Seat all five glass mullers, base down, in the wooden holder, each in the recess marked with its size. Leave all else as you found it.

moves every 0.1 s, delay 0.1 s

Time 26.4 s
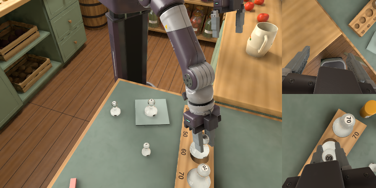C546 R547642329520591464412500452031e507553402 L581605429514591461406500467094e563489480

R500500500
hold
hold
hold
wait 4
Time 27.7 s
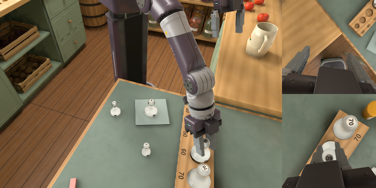C546 R547645328520591463412500452031e507557402 L581605429514591461406500467094e563489480

R500503501
R500503501
R500503501
R499504502
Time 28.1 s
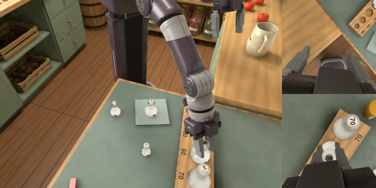C546 R548647327520591463412500452031e508559402 L581605429514591461406500467094e563489480

R499503502
R500503502
R500503501
R500502501
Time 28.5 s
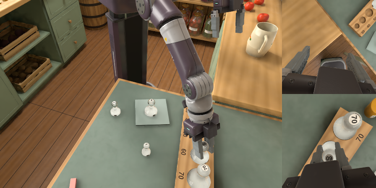C546 R548650328520591463412500452031e508561402 L581605429514591461406500467094e563489480

R499501501
hold
hold
R500499501
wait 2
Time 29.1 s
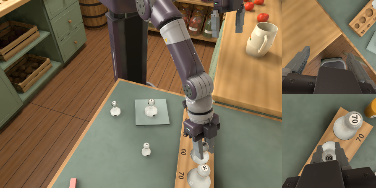C546 R548650328520591463412500452031e508562402 L581605429514591461406500467094e563489480

hold
R499498501500500500500
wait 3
R500499501500500500513
hold
